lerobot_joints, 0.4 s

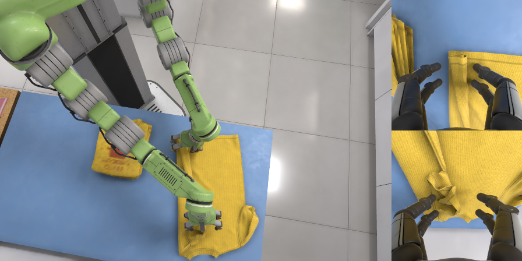R joints -6 34 37 22 20 -97 -13, 712 -166 856, 24 -13 -96, 65 76 6, 77, tips 18 -47 147, 18 47 147, -18 47 146, -18 -47 146. L joints -20 -12 75 34 68 -132 -58, 437 -19 835, -23 -26 -94, 61 71 -35, 60, tips 19 38 147, 18 -38 146, -18 -38 147, -18 37 147. Torso joints 689. Base. Camera 696 -181 2000, -22 20 -95, 68 73 -1
{"right_j1.pos": -6.4, "right_j2.pos": 34.4, "right_j3.pos": 36.9, "right_j4.pos": 22.2, "right_j5.pos": 20.2, "right_j6.pos": -96.6, "right_j7.pos": -12.7, "right_grip.pos": 61, "right_thumb_x.pos": 18.3, "right_thumb_y.pos": -46.6, "right_thumb_z.pos": 146.6, "right_index_x.pos": 18.4, "right_index_y.pos": 46.5, "right_index_z.pos": 146.8, "right_middle_x.pos": -18.4, "right_middle_y.pos": 46.8, "right_middle_z.pos": 146.4, "right_ring_x.pos": -18.4, "right_ring_y.pos": -46.6, "right_ring_z.pos": 146.3, "left_j1.pos": -20.1, "left_j2.pos": -12.1, "left_j3.pos": 75.4, "left_j4.pos": 34.5, "left_j5.pos": 67.6, "left_j6.pos": -131.6, "left_j7.pos": -58.5, "left_grip.pos": 48, "left_thumb_x.pos": 18.7, "left_thumb_y.pos": 38.2, "left_thumb_z.pos": 146.8, "left_index_x.pos": 18.4, "left_index_y.pos": -37.9, "left_index_z.pos": 146.5, "left_middle_x.pos": -18.4, "left_middle_y.pos": -37.7, "left_middle_z.pos": 146.8, "left_ring_x.pos": -18.4, "left_ring_y.pos": 37.5, "left_ring_z.pos": 146.5, "t1.pos": 688.8, "forward.pos": 0.0, "left.pos": 0.0, "turn_left.pos": 0.0}

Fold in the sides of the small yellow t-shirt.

{"right_j1.pos": -6.3, "right_j2.pos": 32.3, "right_j3.pos": 40.5, "right_j4.pos": 22.5, "right_j5.pos": 22.1, "right_j6.pos": -100.3, "right_j7.pos": -12.2, "right_grip.pos": 61, "right_thumb_x.pos": 18.3, "right_thumb_y.pos": -46.6, "right_thumb_z.pos": 146.5, "right_index_x.pos": 18.4, "right_index_y.pos": 46.9, "right_index_z.pos": 146.8, "right_middle_x.pos": -18.4, "right_middle_y.pos": 47.2, "right_middle_z.pos": 146.4, "right_ring_x.pos": -18.4, "right_ring_y.pos": -47.0, "right_ring_z.pos": 146.3, "left_j1.pos": -23.7, "left_j2.pos": -14.8, "left_j3.pos": 76.6, "left_j4.pos": 38.2, "left_j5.pos": 61.6, "left_j6.pos": -130.7, "left_j7.pos": -56.8, "left_grip.pos": 48, "left_thumb_x.pos": 18.7, "left_thumb_y.pos": 38.4, "left_thumb_z.pos": 146.9, "left_index_x.pos": 18.4, "left_index_y.pos": -38.3, "left_index_z.pos": 146.5, "left_middle_x.pos": -18.4, "left_middle_y.pos": -38.0, "left_middle_z.pos": 146.8, "left_ring_x.pos": -18.4, "left_ring_y.pos": 38.1, "left_ring_z.pos": 146.5, "t1.pos": 688.8, "forward.pos": 0.1, "left.pos": 0.1, "turn_left.pos": 0.0}
